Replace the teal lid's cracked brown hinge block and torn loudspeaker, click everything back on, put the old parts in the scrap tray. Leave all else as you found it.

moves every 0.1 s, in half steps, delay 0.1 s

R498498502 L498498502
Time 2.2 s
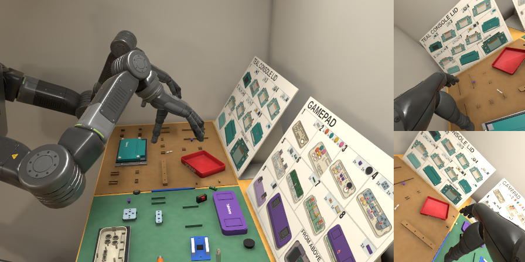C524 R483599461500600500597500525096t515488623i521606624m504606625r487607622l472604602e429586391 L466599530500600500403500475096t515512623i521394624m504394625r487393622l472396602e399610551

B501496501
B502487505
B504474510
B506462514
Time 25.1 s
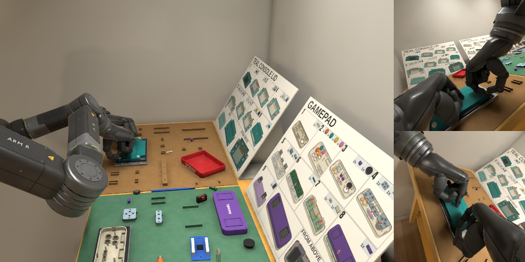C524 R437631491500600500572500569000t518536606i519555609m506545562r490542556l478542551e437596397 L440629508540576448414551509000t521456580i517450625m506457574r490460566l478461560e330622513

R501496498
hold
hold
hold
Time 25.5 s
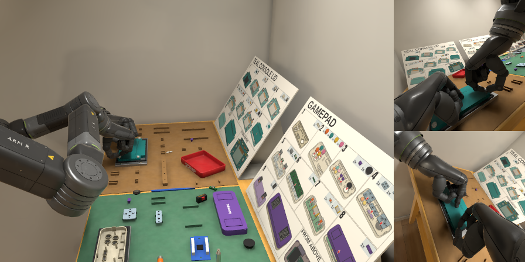C524 R437631491500600500572500569000t518536606i519554609m506545562r490542556l478542551e437596397 L440629508540576448414551509000t521456580i517449625m506457574r490460566l478461560e330622513

hold
R501500498
Li499495501
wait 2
R501498498t501508496i502491495r500501500
R501494498t500507496i501492495
R501490498t500506497
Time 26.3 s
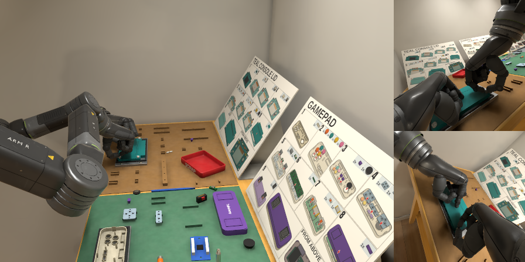C524 R437631491500600500572500569000t518536606i520554609m506545562r490543556l478542551e437596397 L440629508540576448414551509000t521456580i517449625m506457574r490460566l478461560e330622513

R501486498i501493496
R501484498t500506497i501494496
R504482498t500505497
R515482488
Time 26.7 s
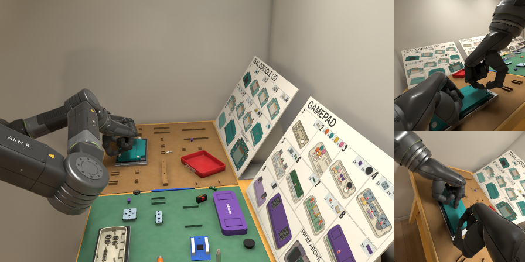C524 R437628491500600500572500569000t518535606i519554609m506545562r490543556l478542551e438595397 L440629508540576448414551509000t521456580i517449625m506457574r490460566l478461560e330622513

R531486475
R552490458
R569494448 Li499496500
R579496440i501495497
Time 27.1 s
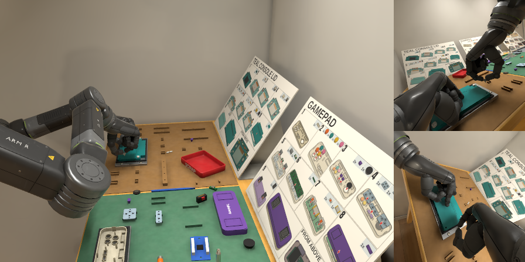C524 R443626485500600500572500569000t518535606i519554608m506545562r490543556l478542551e440594393 L440629508540576448414551509000t521456580i517449625m506457574r490460566l478461560e330622513

R584498436t500505498e522478428
R586502433
R585504434
R576508440
